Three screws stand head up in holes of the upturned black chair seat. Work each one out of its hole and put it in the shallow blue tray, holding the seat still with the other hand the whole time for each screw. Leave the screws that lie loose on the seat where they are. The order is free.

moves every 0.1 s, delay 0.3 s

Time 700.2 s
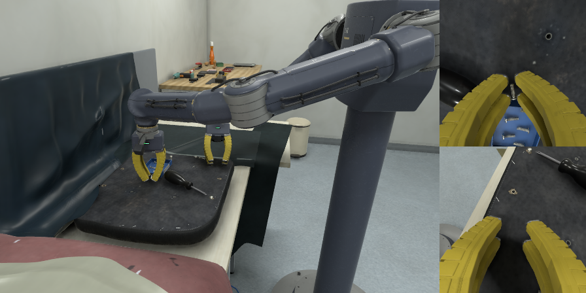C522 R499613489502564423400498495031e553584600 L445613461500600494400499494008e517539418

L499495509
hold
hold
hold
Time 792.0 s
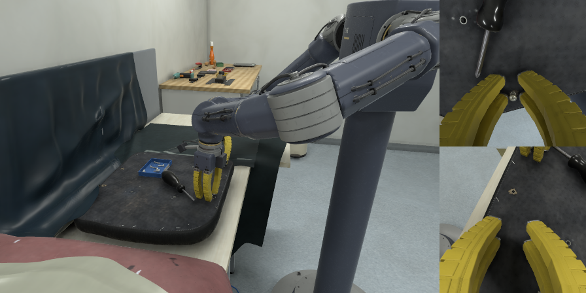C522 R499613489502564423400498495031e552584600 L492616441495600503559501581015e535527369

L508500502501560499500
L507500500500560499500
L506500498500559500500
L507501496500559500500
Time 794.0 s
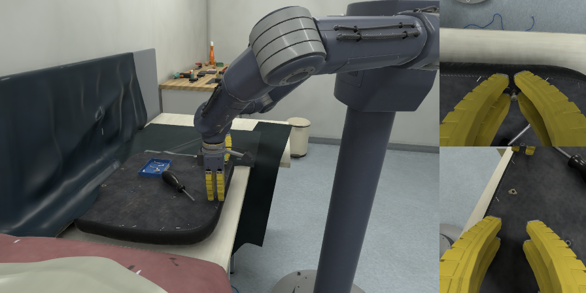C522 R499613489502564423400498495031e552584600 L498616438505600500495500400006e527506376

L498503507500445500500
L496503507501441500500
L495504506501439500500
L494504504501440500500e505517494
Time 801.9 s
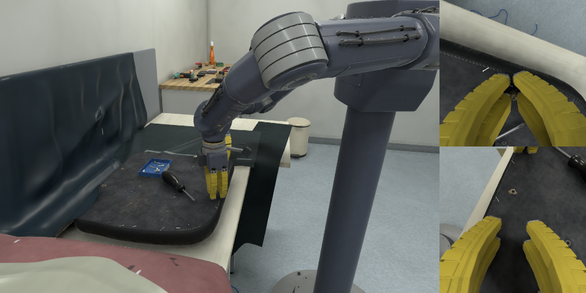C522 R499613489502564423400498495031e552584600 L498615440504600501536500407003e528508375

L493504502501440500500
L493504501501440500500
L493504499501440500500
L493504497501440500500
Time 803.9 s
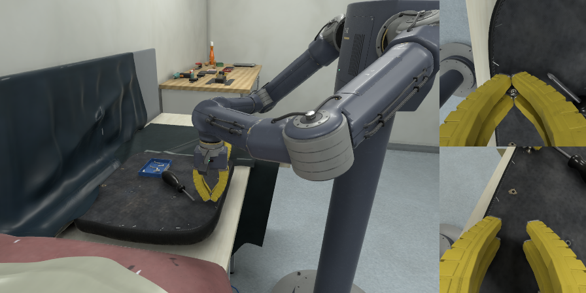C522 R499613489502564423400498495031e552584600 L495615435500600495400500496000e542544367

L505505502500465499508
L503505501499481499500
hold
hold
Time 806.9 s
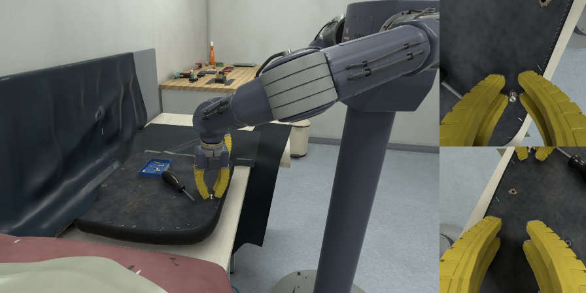C522 R499613489502564423400498495031e552584600 L495616442500600505600500495015e531518371

L505500495500560500500
L504500493500559500500
L502500493499556500500
L501500494499550499485
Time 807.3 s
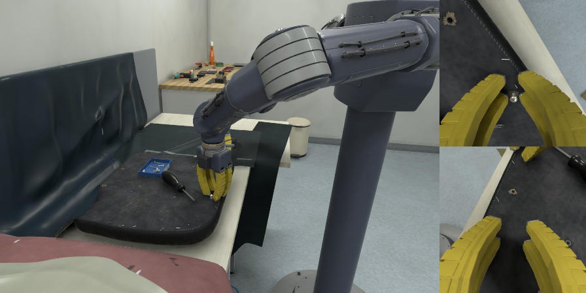C522 R499613489502564423400498495031e552584600 L498616441504600503560500420015e529511374

L500500496500535499500
L500500497500518500500
hold
L500500500500502500500
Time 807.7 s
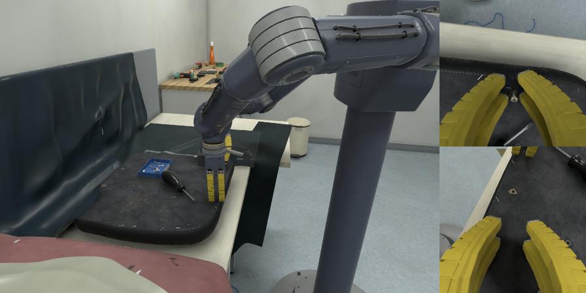C522 R499613489502564423400498495031e552584600 L499616438505600500493500400015e527505377

hold
hold
hold
L500503500
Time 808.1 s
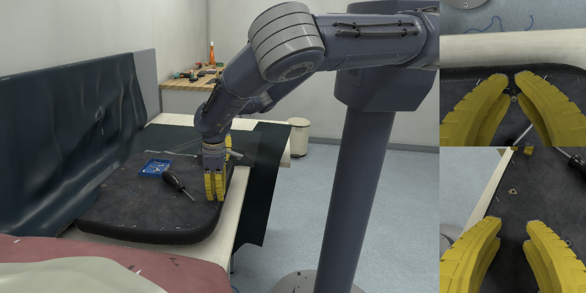C522 R499613489502564423400498495031e552584600 L499616438505600500486500401006e527504377

hold
hold
L500504503500478500500e505518493
L499504506500455500500e507525489
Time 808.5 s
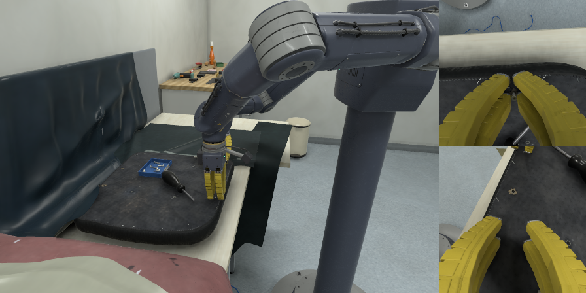C522 R499613489502564423400498495031e552584600 L499615438505600499486500401004e527504377

L498504507501444499500e507524490
L496504507501441499500e507521492
L495504505501440500500
L494504504501440500500
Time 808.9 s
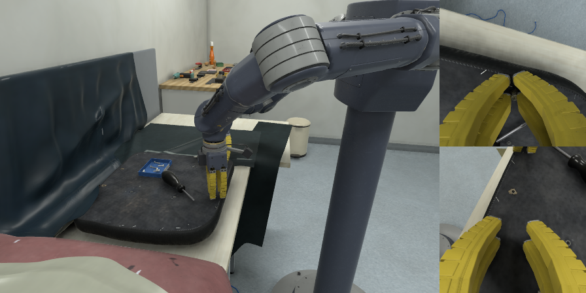C522 R499613489502564423400498495031e552584600 L498615440504600502538500408003e529511374

L493504502501439500500
L493504501500439500500
L493504499500439500500
L493505497501440500500
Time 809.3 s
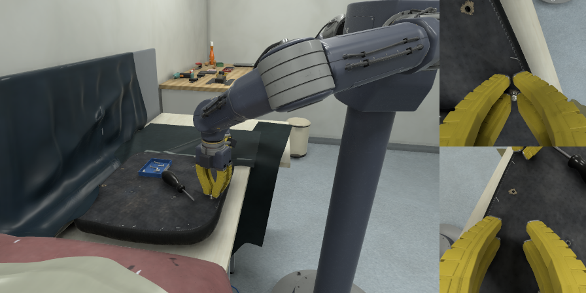C522 R499613489502564423400498495031e552584600 L496615442501600505596500471003e531518371

L495507495501443500500e507517495
L496506494501446500500e506513496
L497506494500446500500
L498505493500443500500
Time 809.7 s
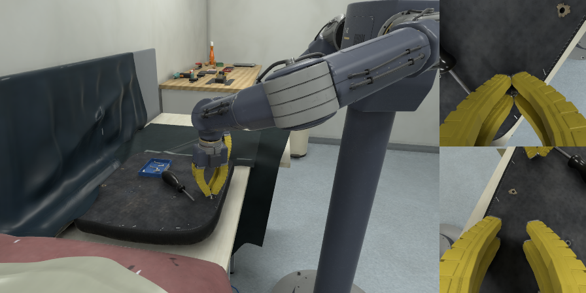C522 R499613489502564423400498495031e552584600 L493615442498600504589500546000e533524370

L499505492500440500500
L501505491500439500500
L503505492500439500500
L504505493500439500500
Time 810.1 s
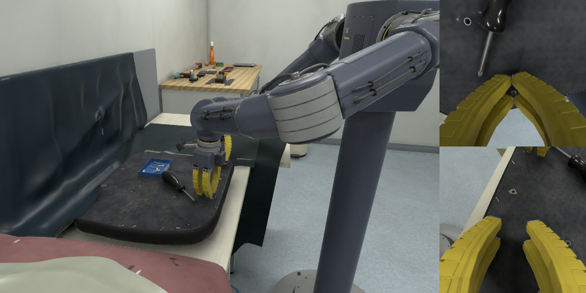C522 R499613489502564423400498495031e552584600 L491615439495600501517500599000e536531368

L506505494499439500500
L507505494499439500500
L507505496499439500500
L508505497499439500500
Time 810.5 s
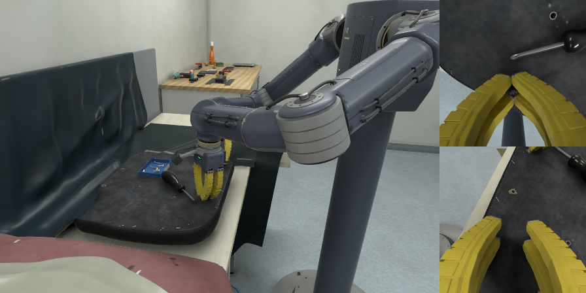C522 R499613489502564423400498495031e552584600 L491615436496600498443500582000e539537367

L508504499499439500500
L508504500500439500500
L508505502500441499500
L507505503500444499508
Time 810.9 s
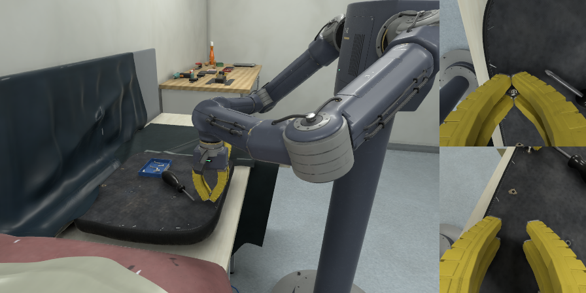C522 R499613489502564423400498495031e552584600 L494615435499600495400499507000e543545367

L506505502499457499500
L504504501499475499500
L503504500499489499500
hold
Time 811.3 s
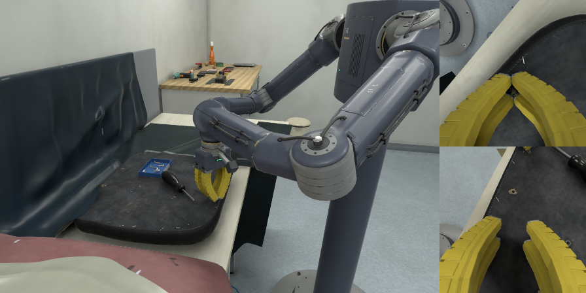C522 R499613489502564423400498495031e552584600 L497615436503600497428500431000e547554368

hold
hold
hold
L497500498500521500500
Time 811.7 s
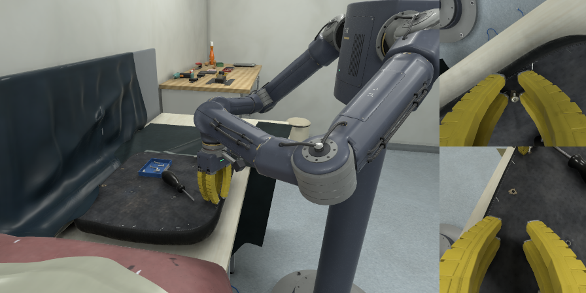C522 R499613489502564423400498495031e552584600 L498616436504600496439499421015e548557369

L495501496500544500500
L493500496500555500500
L493500497500558499500
L492500499500559499500
L492500501501560500500
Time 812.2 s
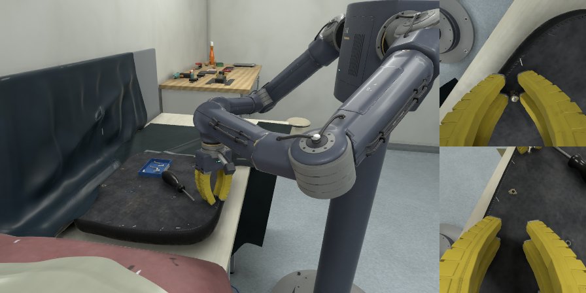C522 R499613489502564423400498495031e552584600 L497616435502600495412499453015e546554368

L493499503501560500500
L494499504500559500500
L494500505500559500500
L495500506500559500500
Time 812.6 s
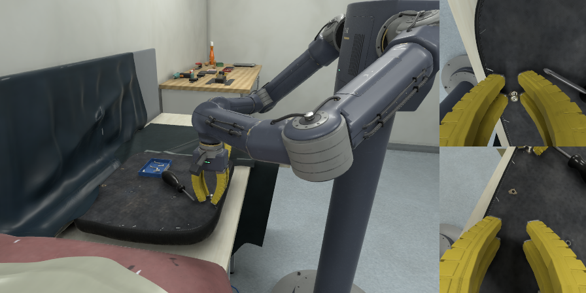C522 R499613489502564423400498495031e552584600 L493616435498600495408500539015e542545367

L497500507500559500500e492480501
L499500508500560500500
L500500508501560499500
L502500507501559499500
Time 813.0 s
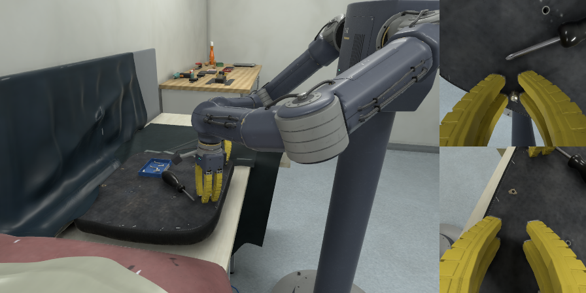C522 R499613489502564423400498495031e552584600 L491616437495600498472500596015e539537367

L503500506500559500500
L505500505500559500500
L506499504500560500500
L507499503500560500500
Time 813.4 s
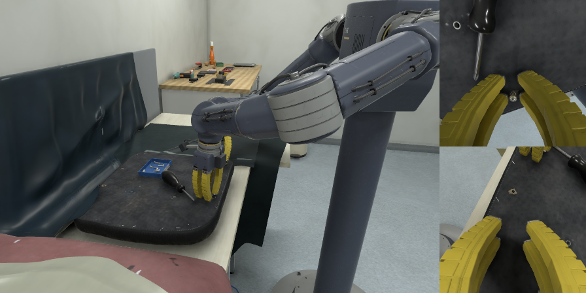C522 R499613489502564423400498495031e552584600 L492616441496600503557500582015e535529368

L507500501500559499500
L507501499500559499500
L507500498500560499500
L506500496500560499500
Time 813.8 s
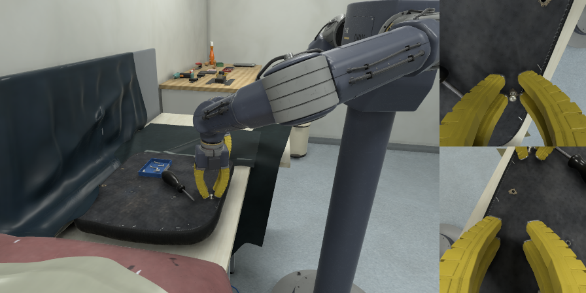C522 R499613489502564423400498495031e552584600 L495616442500600505600500496015e532520370

L505500495500559500500
L504500494500559500500
L502500493500556500500
L501500493500550499485
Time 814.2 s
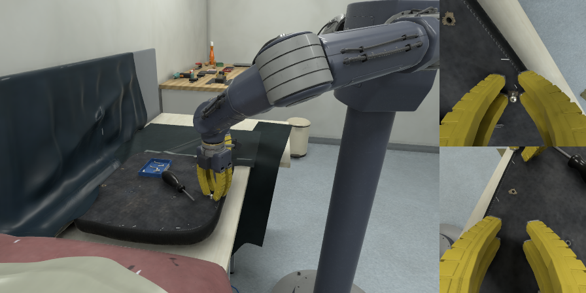C522 R499613489502564423400498495031e552584600 L497616441504600504568500427015e530515372

L500500496499535499500
L499499498499518500500
L500500499500507500500
hold
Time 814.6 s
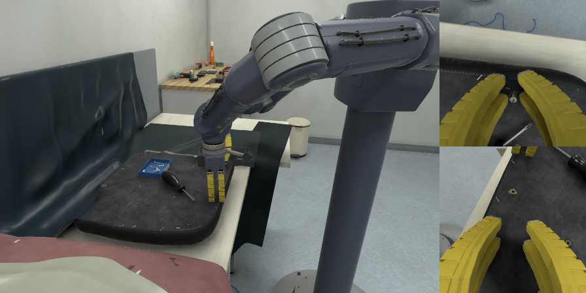C522 R499613489502564423400498495031e552584600 L499616438505600500497500400015e528508375

hold
hold
hold
hold
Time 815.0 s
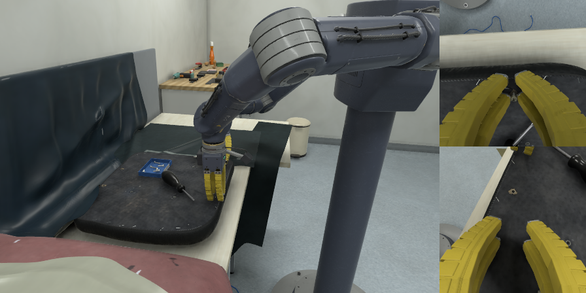C522 R499613489502564423400498495031e552584600 L499616438505600499487500401007e527506376

hold
L500504503500478500500
L500504506500455500500
L498504507500445499500e504515495
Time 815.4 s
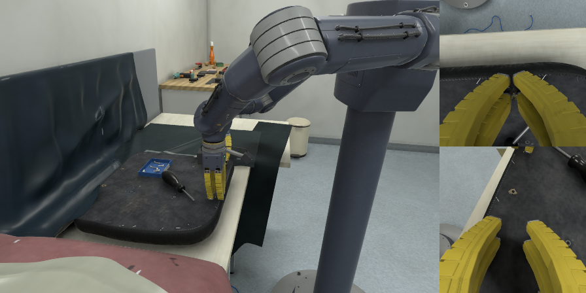C522 R499613489502564423400498495031e552584600 L499615438505600499487500401003e527506376

L497504507501442499500
L495504506501440500500
L494504504501439500500
L493504503501439500500
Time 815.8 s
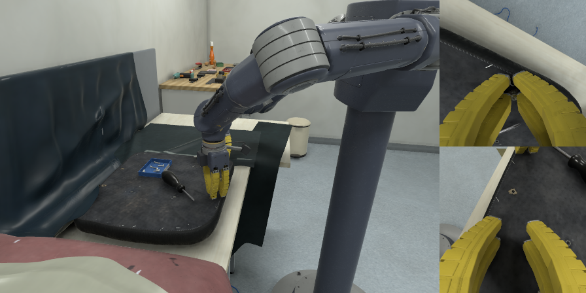C522 R499613489502564423400498495031e552584600 L498615441504600502557500418003e529511374

L493504501501439500500
L493504499501439500500
L493505498500439500500
L494506496500439500500
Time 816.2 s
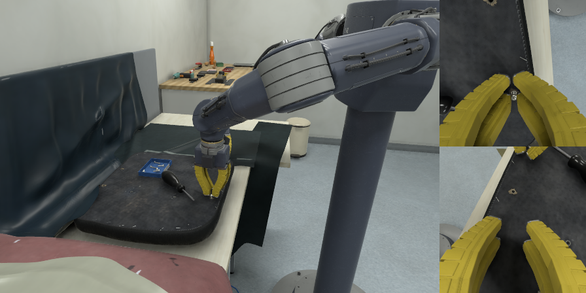C522 R499613489502564423400498495031e552584600 L495615442500600505600500493003e531519371

L495507495501439500500
L496506493501439501500
L498506492500439500500
L500505492500439500500
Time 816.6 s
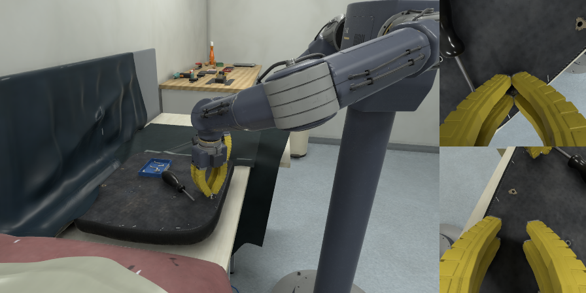C522 R499613489502564423400498495031e552584600 L492615441496600503568500573000e534526369

L501505492500439500500
L503505493500439500500e507517499
L504505493499439500500
L505505494499439500500
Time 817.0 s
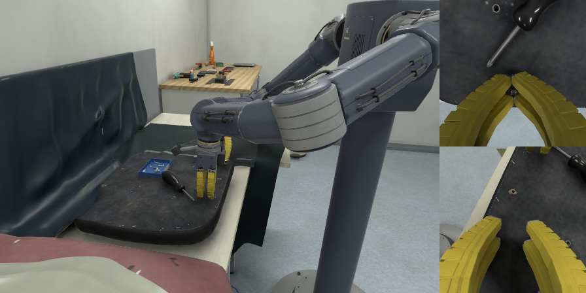C522 R499613489502564423400498495031e552584600 L491615438495600500486500599000e538534367

L506505495499439500500
L507505496499440500500
L508504497499439500500
L508504499500439500500
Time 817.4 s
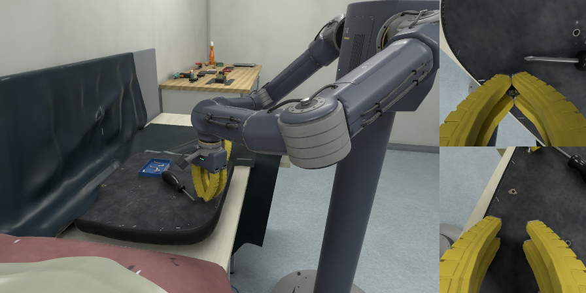C522 R499613489502564423400498495031e552584600 L493615435497600496414500551000e541541367

L508504501500440500500
L508505502499443499500
L507505503499448499514
L505505502499464499500
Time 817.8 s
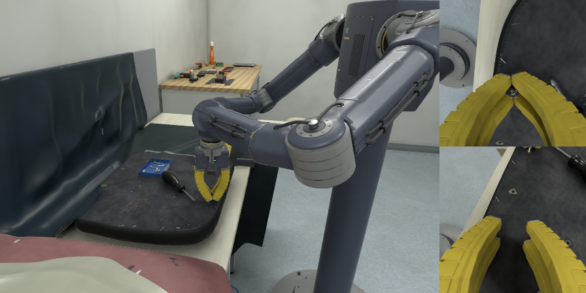C522 R499613489502564423400498495031e552584600 L495615435500600496403499476000e544547367

L503504501500481499500
L502504500500492499500
hold
hold
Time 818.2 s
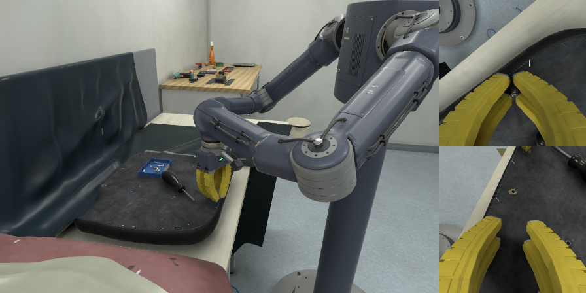C522 R499613489502564423400498495031e552584600 L498615436503600497436500423012e547555369

hold
hold
L497500498500522500500
L495500497500544500500
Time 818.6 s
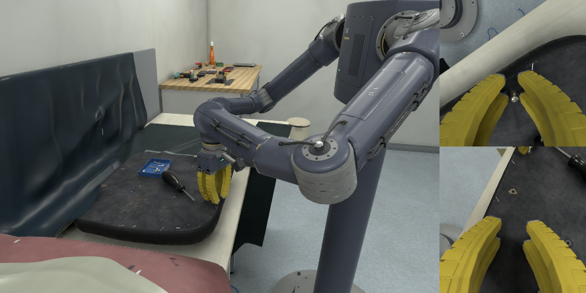C522 R499613489502564423400498495031e552584600 L498616436504600497439500421015e548557369

L493500496500555500500
L493500497500558500500
L492500499500559500500
L492500501500560500500
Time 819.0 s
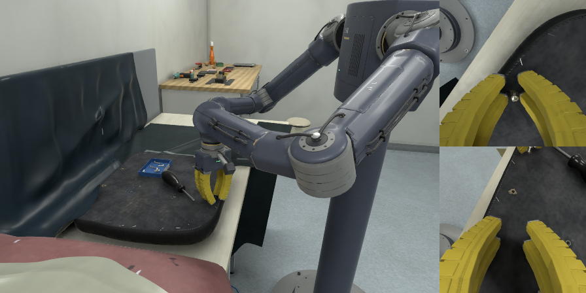C522 R499613489502564423400498495031e552584600 L496616435502600495407500462015e545551368

L493500503500560500500
L493499504500559500500
L494499505500559500500
L495500506500560499500
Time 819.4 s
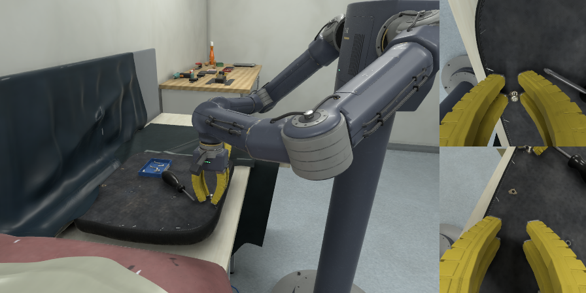C522 R499613489502564423400498495031e552584600 L493616435498600495408500538015e542544367

L498500507500560499500
L499500508501560500500
L500500508501559500500
L502500507500559500500e492481503
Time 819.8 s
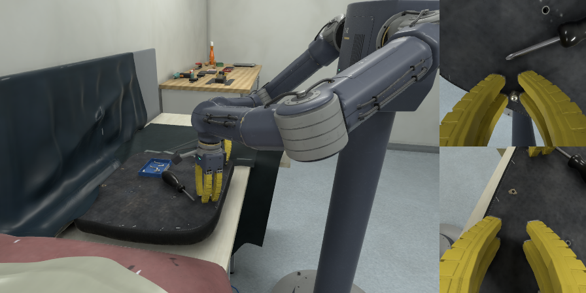C522 R499613489502564423400498495031e552584600 L491616438495600498483501598015e537534368

L504500506500560500500
L505500505500560499500
L506500504500559499500
L506500503500559499500
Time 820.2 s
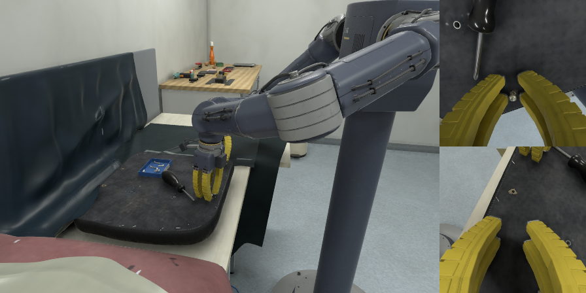C522 R499613489502564423400498495031e552584600 L492616441495600502557501582015e535529368

L507500501500560500500
L507500500500560500500
L507500497500559499500
L506500496500559499500
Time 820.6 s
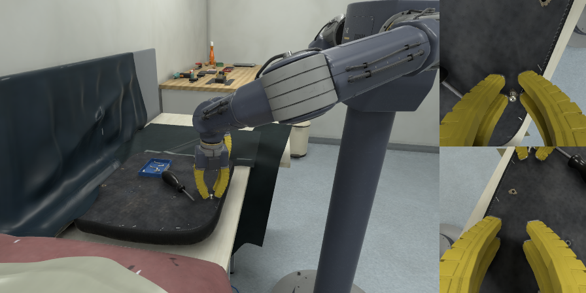C522 R499613489502564423400498495031e552584600 L495616442499600505600501496015e532519371

L505500495500560499500
L504500494500559499500
L502500493500556500500
L501500493500551500485
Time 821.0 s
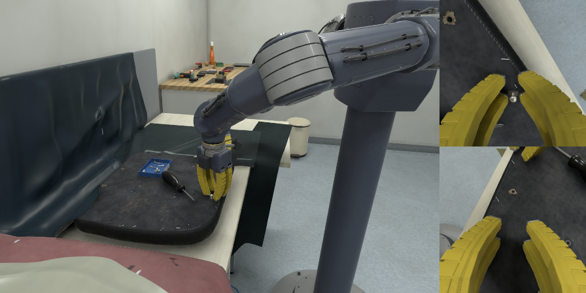C522 R499613489502564423400498495031e552584600 L498616441504600503559500420015e529512373

L501500496500535499500
L500500498499518500500
L499500499
L499500500500501500500
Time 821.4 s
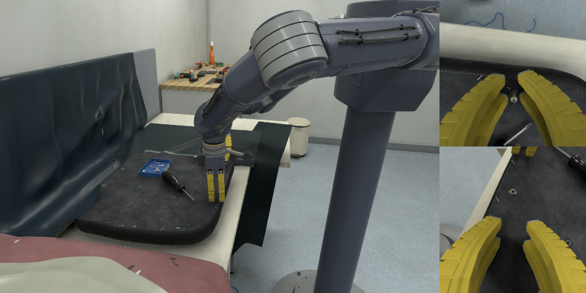C522 R499613489502564423400498495031e552584600 L499616438505600500493500400015e527507376

hold
hold
L499501500500500500500
hold
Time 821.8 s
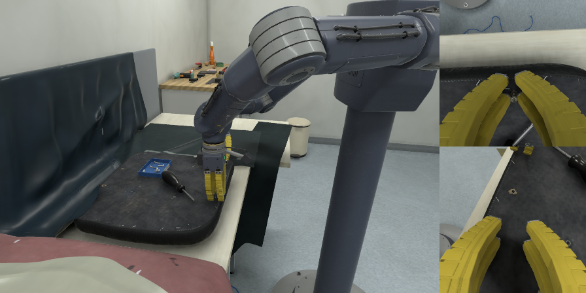C522 R499613489502564423400498495031e552584600 L499616438505600499487500401007e527506376

hold
hold
L499503503500478500500
L499503506500456500500
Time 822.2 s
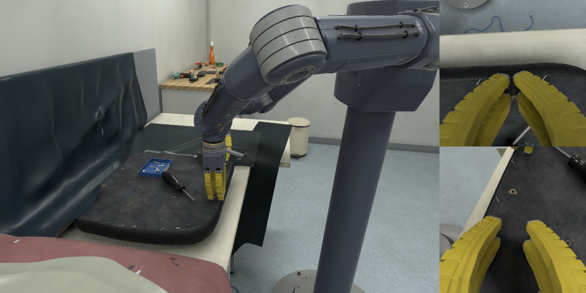C522 R499613489502564423400498495031e552584600 L499615438505600499487500401004e527506376

L497503507500445500500
L496503507501441500500
L494503505501439500500e506518493
L493504504501440500500e506517494
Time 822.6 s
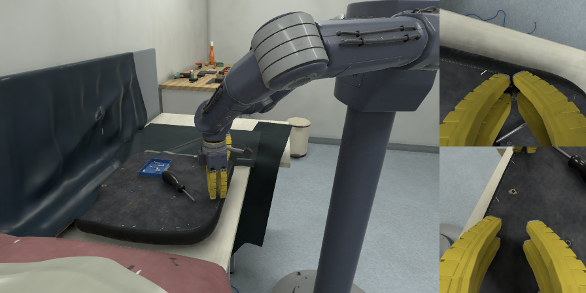C522 R499613489502564423400498495031e552584600 L499615440504600501528500404003e528508375

L493504502501439500500
L492504500501439500500
L493504498501439500500
L493505496500439500500
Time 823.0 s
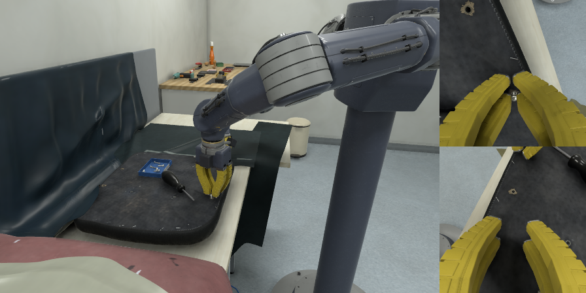C522 R499613489502564423400498495031e552584600 L496615443501600505596500471003e530516372

L494507494500439500500
L495506493500439500500
L497505492500439500500
L498505492500439500500
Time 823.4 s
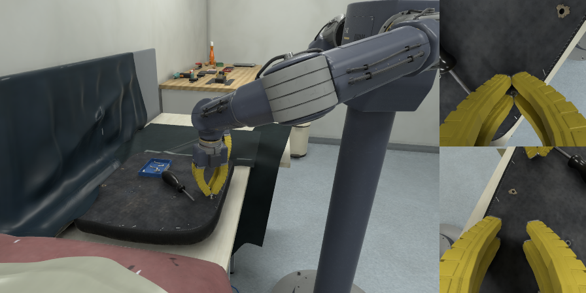C522 R499613489502564423400498495031e552584600 L492615442497600504583500556000e533524370

L500505492500439500500
L502505492500439501500
L503505492500439501500
L504505493500439500500
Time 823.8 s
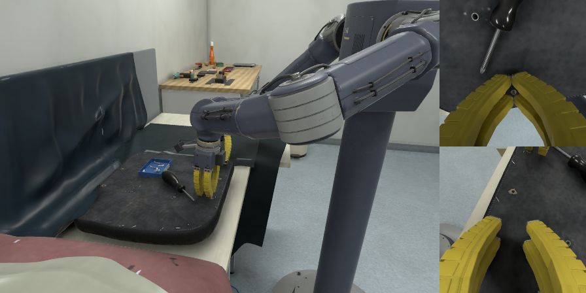C522 R499613489502564423400498495031e552584600 L491615439495600501519500598000e536529368

L506505494500439499500
L507505495499439500500e507517500
L508505496499439500500
L508504497499439500500
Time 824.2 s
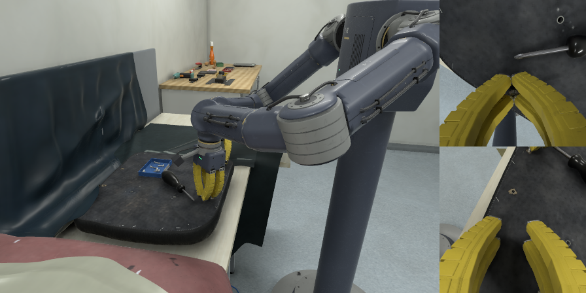C522 R499613489502564423400498495031e552584600 L492615436496600497427499569000e540539367

L509504499500439499500
L509505500500440499500
L508505502499443499500
L507504503499448499508
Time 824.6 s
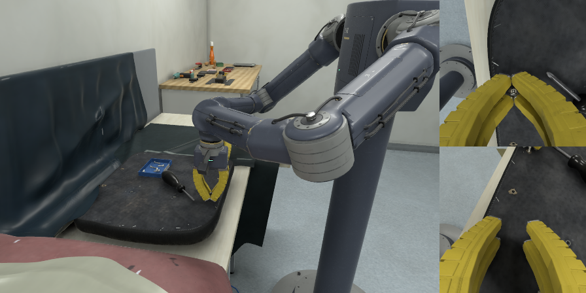C522 R499613489502564423400498495031e552584600 L495615435500600496401499486000e543547367

L505504502499464499500
L504504501500481499500
hold
L502504499500498499500
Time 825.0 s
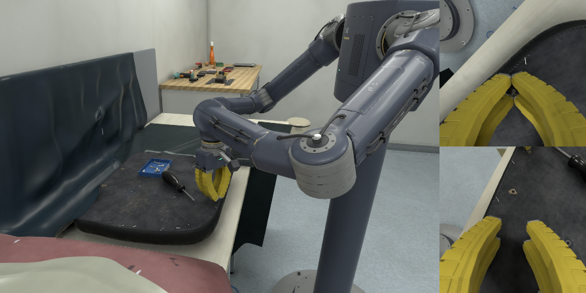C522 R499613489502564423400498495031e552584600 L497615436503600497434500425000e547555369

hold
hold
hold
hold
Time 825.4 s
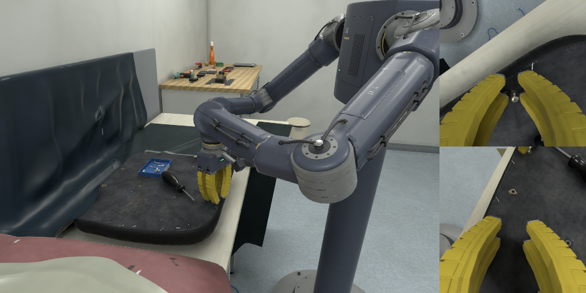C522 R499613489502564423400498495031e552584600 L498616436504600497439500421015e547556369

L497501498500521500500
L495501497500544500500
L494500496500555500500
L493500497500558500500
L492500499500559500500
L492499501500559500500
